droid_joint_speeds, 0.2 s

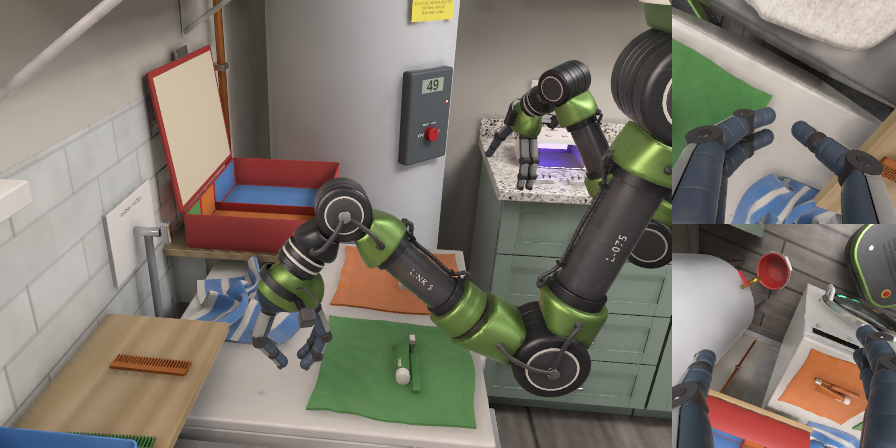R joints -7 7 141 -22 -100 -157, 483 -214 193, 21 1 -98, -87 47 -18, 126, tips 0 -75 146, 12 74 147, -12 74 147. L joints 37 8 122 -13 -92 -164, 421 504 101, 0 0 -100, 53 85 0, 15, tips 0 16 145, 12 -16 146, -12 -16 146. Torso joints 605. Base. Camera -85 963 628, 62 -67 -42, -73 -68 1

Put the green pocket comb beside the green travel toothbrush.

[0.00, 0.00, 0.00, 0.00, 0.00, 0.00, 0.00, 0.000, 0.000, 0.000, 0.000, 0.000, 0.000, 0.000, 0.000, 0.000, 0.17, 0.30, -0.40, 0.02, 0.11, 0.02, 0.91, 0.000, -0.006, 0.002, 0.000, 0.008, -0.001, 0.000, 0.009, -0.001, 0.000, 0.000, 0.000, 0.00]
